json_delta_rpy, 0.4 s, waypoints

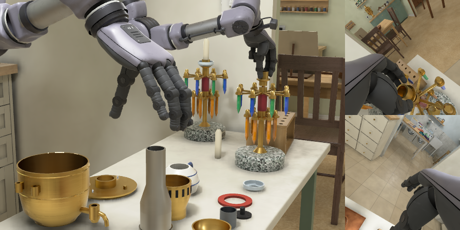R 600 -440 332, 0 0 -100, 100 0 0, 96, tips 15 -12 123, 26 105 124, 5 106 125, -16 106 122, -40 102 103. L 499 408 283, 1 -1 -100, -12 -99 1, 35, tips 15 -22 124, 23 -72 125, 5 -71 125, -11 -40 66, -27 -38 60. Base. Camera 989 -1107 506, -45 86 -22, 88 47 1

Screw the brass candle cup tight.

{"right": {"position": {"x": 0.1, "y": 0.1, "z": -0.8}, "rotation": {"roll": 0.1, "pitch": 0.0, "yaw": 0.0}}, "left": {"position": {"x": 0.0, "y": 0.0, "z": 2.0}, "rotation": {"roll": 0.6, "pitch": 0.2, "yaw": 28.2}, "grip": 0.26, "thumb": {"thumb_x": 0.1, "thumb_y": -5.1, "thumb_z": 0.0}, "index": {"index_x": -0.1, "index_y": 5.2, "index_z": 0.0}, "middle": {"middle_x": 0.0, "middle_y": 6.4, "middle_z": 0.0}, "ring": {"ring_x": -0.2, "ring_y": -0.3, "ring_z": -0.1}, "little": {"little_x": -0.3, "little_y": 0.1, "little_z": 0.1}}, "base": {"forward": 0.0, "left": -0.3, "turn_left": 0.0}}
